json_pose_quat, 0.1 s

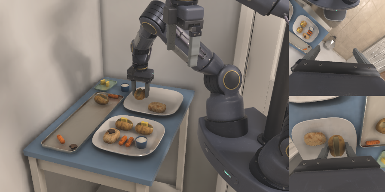R 266 -530 68, -1 0 -100, 76 -65 -1, 51. L 372 61 482, 0 0 -100, 0 100 0, 110. Base. Camera 727 761 766, -31 -83 -46, -94 34 1
{"right": {"position": [0.266, -0.530, 0.068], "rotation": [0.003, -0.908, -0.419, 0.003], "gripper": 0.051}, "left": {"position": [0.372, 0.061, 0.482], "rotation": [0.001, 0.000, -1.000, 0.000], "gripper": 0.110}, "base": [0.000, 0.000, 0.000]}

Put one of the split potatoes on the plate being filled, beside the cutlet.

{"right": {"position": [0.266, -0.530, 0.041], "rotation": [0.004, -0.908, -0.419, -0.001], "gripper": 0.050}, "left": {"position": [0.373, 0.061, 0.482]}}
